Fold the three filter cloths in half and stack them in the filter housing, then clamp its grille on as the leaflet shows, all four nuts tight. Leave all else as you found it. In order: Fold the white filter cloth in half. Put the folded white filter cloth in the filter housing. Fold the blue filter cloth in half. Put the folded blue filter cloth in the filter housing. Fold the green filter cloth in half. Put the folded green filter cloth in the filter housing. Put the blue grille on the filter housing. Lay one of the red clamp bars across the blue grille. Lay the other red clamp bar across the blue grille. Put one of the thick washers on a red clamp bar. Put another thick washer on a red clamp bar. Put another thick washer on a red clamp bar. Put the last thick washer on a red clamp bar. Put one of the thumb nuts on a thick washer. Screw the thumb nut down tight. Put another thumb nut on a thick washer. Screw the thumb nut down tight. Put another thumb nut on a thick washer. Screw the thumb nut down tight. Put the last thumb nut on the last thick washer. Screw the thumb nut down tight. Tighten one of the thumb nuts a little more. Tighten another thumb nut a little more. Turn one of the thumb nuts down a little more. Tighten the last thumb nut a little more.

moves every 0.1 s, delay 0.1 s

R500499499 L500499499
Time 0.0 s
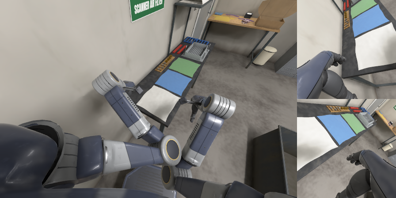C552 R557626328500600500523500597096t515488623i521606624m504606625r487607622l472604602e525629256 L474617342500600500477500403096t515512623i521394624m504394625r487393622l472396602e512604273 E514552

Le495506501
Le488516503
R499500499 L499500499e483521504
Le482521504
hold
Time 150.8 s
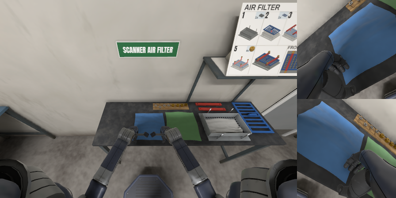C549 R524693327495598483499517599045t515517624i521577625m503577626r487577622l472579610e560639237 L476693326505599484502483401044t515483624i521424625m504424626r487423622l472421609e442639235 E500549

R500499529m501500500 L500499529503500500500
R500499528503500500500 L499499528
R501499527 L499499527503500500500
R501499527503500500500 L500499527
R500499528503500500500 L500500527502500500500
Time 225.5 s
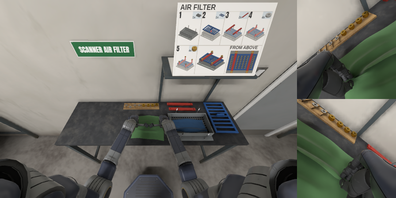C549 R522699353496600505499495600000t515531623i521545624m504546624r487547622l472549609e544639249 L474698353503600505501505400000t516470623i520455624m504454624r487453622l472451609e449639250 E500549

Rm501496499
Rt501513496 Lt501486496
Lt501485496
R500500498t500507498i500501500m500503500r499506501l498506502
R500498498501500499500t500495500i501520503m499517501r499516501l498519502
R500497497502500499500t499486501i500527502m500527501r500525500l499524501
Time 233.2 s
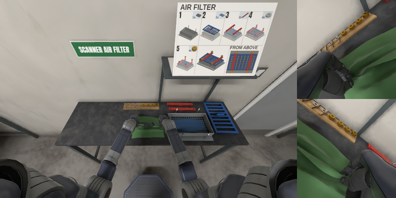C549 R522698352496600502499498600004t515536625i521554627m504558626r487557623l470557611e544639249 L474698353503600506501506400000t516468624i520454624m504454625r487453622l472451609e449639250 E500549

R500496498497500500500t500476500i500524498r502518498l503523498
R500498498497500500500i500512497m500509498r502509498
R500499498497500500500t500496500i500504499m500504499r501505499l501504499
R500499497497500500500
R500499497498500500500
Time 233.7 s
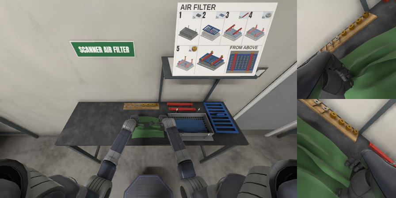C549 R523697351497600496499504600060t515509625i521584625m504584625r487584622l472586609e543639251 L474698353503600506501506400000t516468624i520454624m504454625r487453622l472451609e449640250 E500549

R500499498498500500500
R500499498497500500500
R500499498497500500500
R499499498498500500500
R499500497497500500500
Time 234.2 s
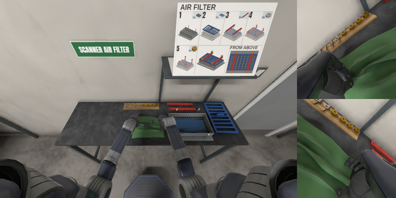C549 R523696350497600491499509600060t515509625i521584625m504584625r487585622l472587609e542639252 L474698353503600506501506400000t516468624i520454624m504454625r487453622l472451609e449640249 E500549

R500500497497500500500
R500499498498500500500
R500500498
hold
R500501498
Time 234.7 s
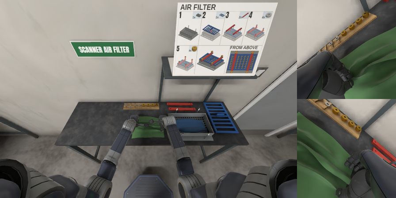C549 R523697349497599488499512599060t515509625i521584625m504584625r487585622l472587609e541639253 L474698353503600506501506400000t516468624i520454624m504454625r487453622l472451609e449640250 E500549

R500502499
R500501499
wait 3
R500500499
R500501499
hold
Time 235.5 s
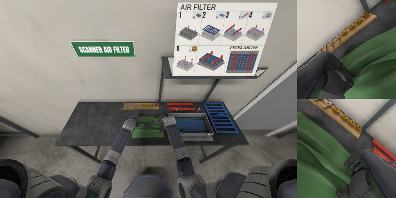C549 R523697349497599488499512599060t515509625i521584625m504584625r487585622l472587609e542639253 L474698353503600506501506400000t516468624i520454624m504454625r487453622l472451609e449640250 E500549

hold
R500501499
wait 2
R500501499m500501501
R500501501
R500501504499500500500
R500502505
R500501506i500501500
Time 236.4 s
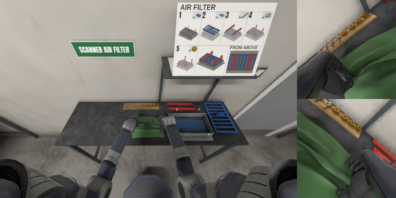C549 R523697350497599488499512599058t515509625i521583625m504582625r487585622l472587609e541638254 L474698353503600506501506400000t516468624i520454624m504454625r487453622l472451609e449640250 E500549

R500501506m500506501
R500501506i500503500
R500501506i500504500m501507501
R501501506m501508501
R501501506i500504500m500508501
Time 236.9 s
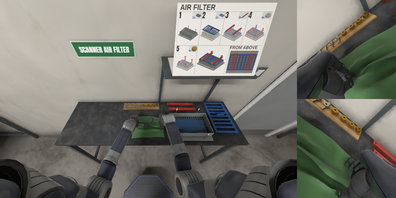C549 R522697353497599487499513599058t515509625i521583625m504581625r487585622l472587609e539638257 L474698353503600506501506400000t516468624i520454624m504454625r487453622l472451609e449640250 E500549

R500501506m500509501
R500501504
Ri500503500
Rm499508502
Ri500502500
hold
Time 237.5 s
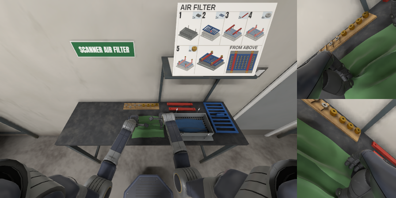C549 R522697355497599488499512599060t515509625i521586625m504583625r487585622l472587609e538637259 L475698353503600506501506400000t516468624i520454624m504454625r487453622l472451609e449640250 E500549

Ri500499500m499509501
Ri500498500
R501501500
R501500499502500501500
R501499499504500501500m500509501
R501498498505500500500
R500497498506500500500m500504500
R500499496507500500500m500496499
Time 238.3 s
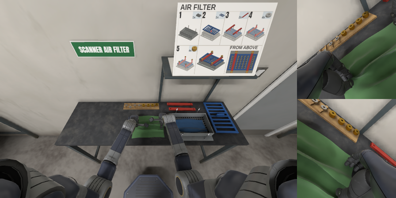C549 R523697355497600493499507600064t515509625i521585625m504592626r487585622l472587609e540638256 L474698353503600506501505400000t516468624i520454624m504454625r487453622l472451609e449640250 E500549

R500499495508500500500m500493499
R500500494509500500500m500493500
R500500495509500500500m500496500
R500501497506500500500
R500502499503500501500
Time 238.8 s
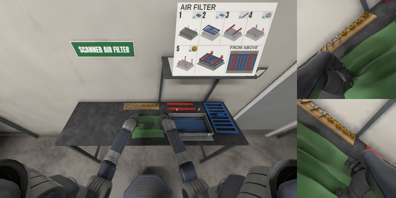C549 R523697354497600509499491600060t515509625i521585625m504585626r487585622l472587609e546640247 L474698353503600506501506400000t516468624i520454624m504454625r487453622l472451609e449640250 E500549

R499503499502500500500
R500502499502500500500
hold
hold
R500502499t501504500i500495500m500495500r500495500l500495500
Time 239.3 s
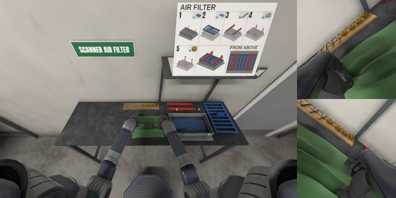C549 R522697354496599512499488599061t514509625i521585625m504584626r487585622l472587609e546640247 L474698353503600506501506400000t516468624i520454624m504454625r487453622l472451609e449640250 E500549

hold
Ri500495500m500495500r500495500l500496500
Rt501504500i500495500m500494500r500495500l500496500
Ri500495500r500495500l500496500
Rt501504500i500495500m500494500r500495500l500496500
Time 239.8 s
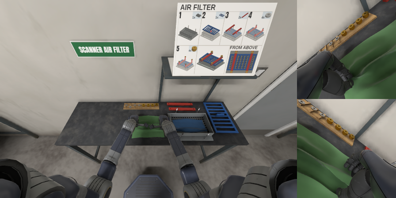C549 R522697354496599511499489599052t514510625i521577625m504576626r487577622l472580609e546640247 L474698353503600506501506400000t516468624i520454624m504454625r487453622l472451609e449640250 E500549

Rt501500500i500495500m500494500r500495500l500496500
Ri500495500m500494500r500495500l500496500
Ri500495500m500494500r500495500l500496500
Ri500495500m500494500r500495500l500495500
Ri500495500m500494500r500495500l500495500
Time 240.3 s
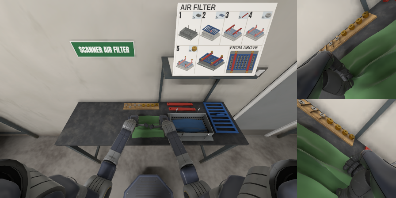C549 R522697354496599511499488599044t514509624i521569625m504567626r487569622l472573609e546640247 L474698353503600506501506400000t516468624i520454624m504454625r487453622l472451609e449640250 E500549

Ri500495500m500494500r500495500l500495500
Ri500495500m500494500r500495500l500495500
Ri500495500m500494500r500495500l500495500
Ri500495500m500494500r500495500l500495500
Ri500494500m500494500r500495500l500494500
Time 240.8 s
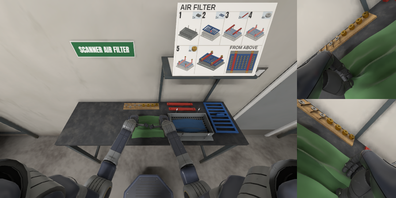C549 R522697354496599512499488599034t514509624i521561626m504557626r487561622l472564609e546640247 L474698353503600506501506400000t516468624i520454624m504454625r487453622l472451609e449640250 E500549

Ri500494500m500494500r500495500l500494500
Ri500494500m500494499r500495500l500494500
Ri500494500m500494499r500494500l501494500
Ri500494500r500494500l501494500
Ri500493499m500497500r500494500l500494500
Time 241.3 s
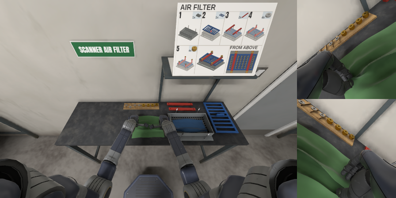C549 R522697354496599512499488599026t514509624i521553626m504548625r487553622l472555610e546640247 L474698353503600506501506400000t516468624i520454624m504454625r487453622l472451609e449640250 E500549

Rt501513500i500496499r500495500l500494500
Rt501520498i499494498m500497499
Rt502526497i499492497m501496498
Rt501521496i499491496m501496498
Rt501514497
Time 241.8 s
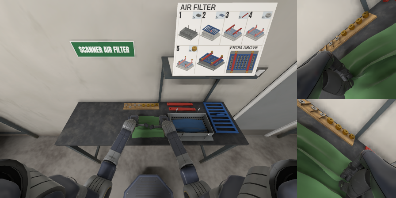C549 R522698354496599512499488599001t516528623i520544623m504544624r487547622l472549610e546640247 L474698353503600506501506400000t516468624i520454624m504454625r487453622l472451609e449640250 E500549

Rt500513497
hold
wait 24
R500496499 L499498498
R500493499499500500500 L499494498
R500492499 L500492499
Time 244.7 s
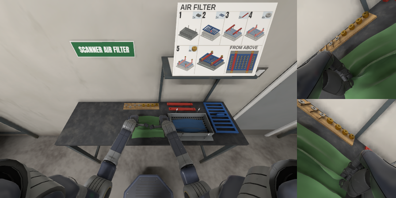C549 R523697353496599511499488599000t516530623i520545624m505545625r487547622l472548610e546640247 L474698353503600505501505400000t516468624i520454624m504454625r487453622l472451609e449640249 E500549

R500491499499500500500 L500491499
R500491499499500500500 L500491498499500499500
R500491499498500500500 L500491498
R500492499 L500491499
R500492499499500500500 L500491499
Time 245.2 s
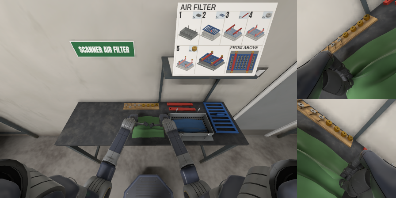C549 R523693353496600509499491600000t516530623i520545624m505545625r487547622l472548610e546640247 L474693352504600504501504400000t516468624i520454624m504455625r487453622l472451609e449640249 E500549

R500492499499500499500 L500491499
R500491499498500499500 L500491499
R499491499 L500492499
R500492499499500500500 L500492499499500500500
R500492499499500500500 L500491499
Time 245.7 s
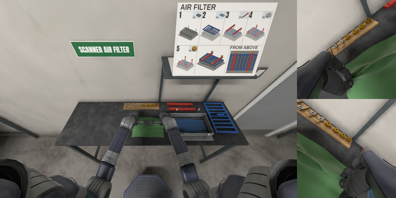C549 R523689353497600506499494600000t516530623i520545624m505545625r487547622l472548610e545639248 L474689352504600504501504400000t516468624i520454624m504455625r487453622l472451609e449640249 E500549

R500491499499500500500 L500491499
R500492499498500500500 L500491499
R500492499 L500492499
L500495499
hold
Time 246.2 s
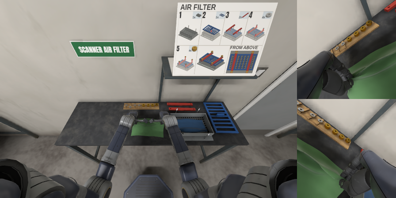C549 R523685353497600504499496600000t516530623i520545624m505545625r487547622l472548610e545639249 L474685352504600503501503400000t516468624i520454624m504455625r487453622l472451609e449640249 E500549

hold
hold
R500503496 L501503497
R500506494499500500500 L501506495499500500500
R500508493 L501508495
R500508492499500500500 L500507495
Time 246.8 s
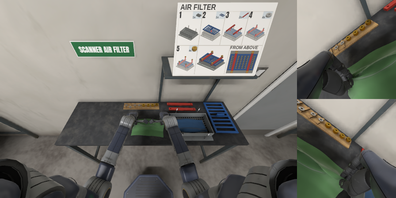C549 R522686352497600503499497600000t516530623i520545624m505545625r487547622l472548610e545639248 L474686351504600503501502400000t516468624i520454624m504455625r487453622l472451609e449640249 E500549

R500508492 L500507495499500500500
R500507493499500501500 L500508495
R500508493 L501509495499500500500
R500510492499500500500 L500509494
R500510492 L500509493499500500500
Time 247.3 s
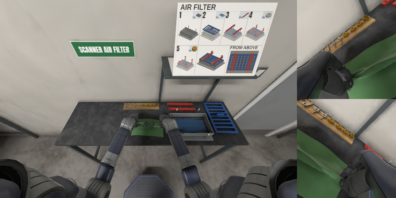C549 R522692347496600501499499600000t516530623i520545624m505545625r487547622l472548610e548640245 L475691349504600501501501400000t516468624i520454624m504455625r487453622l472451609e448640247 E500549

R500510492499500500500 L500510493
R500510492497500500500 L500510494497500500500
R500510493496500500500 L500510495496500500500
R500506496
L500502499
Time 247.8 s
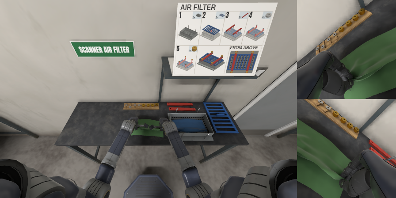C549 R522697344496600497499503600000t516530623i520545624m505545625r487547622l472548610e548640245 L475697346504600496501496400000t516468624i520454624m504455625r487453622l472451609e448640247 E500549

hold
hold
R500499499i500494497m500498498l500501500 Lm500503498
R500498499499500500500t500504499i501504501m499508501r499509501l498507501 L499499499499500501500t500495498i501497501m500493501r499491501l497492502
Rt499490501i501527504m499526502r498524502l497521502 Lt499511500i501478503m500480502r498476502l497479503
Rt499480501i501534502m500534501r498530500l499532501 Lt499522501i501466502m500465502r499471501l500467500
